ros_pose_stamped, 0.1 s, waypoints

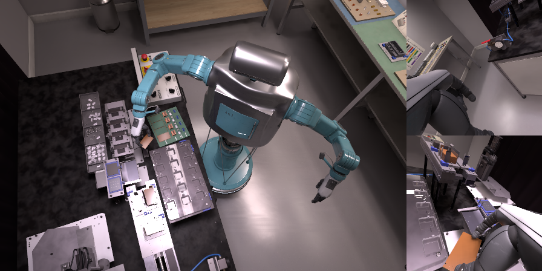R 374 -379 386, 4 31 -95, 100 -7 1, 35, tips 15 12 125, 16 80 125, 6 45 63. L 265 465 464, 1 0 -100, -100 -1 -1, 39, tips 15 -10 124, 15 -84 125, 6 -44 74. Base. Camera 798 84 1634, -42 -15 -89, -45 89 6
right_pose: {position: {x: 0.3743, y: -0.3791, z: 0.3860}, orientation: {x: -0.723, y: -0.673, z: -0.119, w: 0.101}}
right_gripper: {position: 0.0351}
right_thumb: {thumb_x: 0.0152, thumb_y: 0.0123, thumb_z: 0.1246}
right_index: {index_x: 0.0155, index_y: 0.0797, index_z: 0.1254}
right_middle: {middle_x: 0.0065, middle_y: 0.0451, middle_z: 0.0631}
left_pose: {position: {x: 0.2653, y: 0.4652, z: 0.4640}, orientation: {x: -0.710, y: 0.704, z: -0.003, w: 0.001}}
left_gripper: {position: 0.0390}
left_thumb: {thumb_x: 0.0151, thumb_y: -0.0098, thumb_z: 0.1241}
left_index: {index_x: 0.0148, index_y: -0.0840, index_z: 0.1253}
left_middle: {middle_x: 0.0061, middle_y: -0.0438, middle_z: 0.0741}
base: {forward: 0.0000, left: 0.0000, turn_left: 0.000}

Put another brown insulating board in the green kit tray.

right_pose: {position: {x: 0.3122, y: -0.3904, z: 0.3473}, orientation: {x: -0.786, y: -0.599, z: -0.123, w: 0.091}}
right_gripper: {position: 0.0192}
right_thumb: {thumb_x: 0.0159, thumb_y: 0.0197, thumb_z: 0.1234}
right_index: {index_x: 0.0160, index_y: 0.0716, index_z: 0.1245}
right_middle: {middle_x: 0.0065, middle_y: 0.0443, middle_z: 0.0636}
left_pose: {position: {x: 0.2653, y: 0.4653, z: 0.4640}, orientation: {x: -0.710, y: 0.704, z: -0.001, w: 0.000}}
left_gripper: {position: 0.0383}
left_thumb: {thumb_x: 0.0154, thumb_y: -0.0103, thumb_z: 0.1240}
left_index: {index_x: 0.0149, index_y: -0.0834, index_z: 0.1253}
left_middle: {middle_x: 0.0061, middle_y: -0.0438, middle_z: 0.0742}
base: {forward: 0.0000, left: 0.0000, turn_left: 0.001}
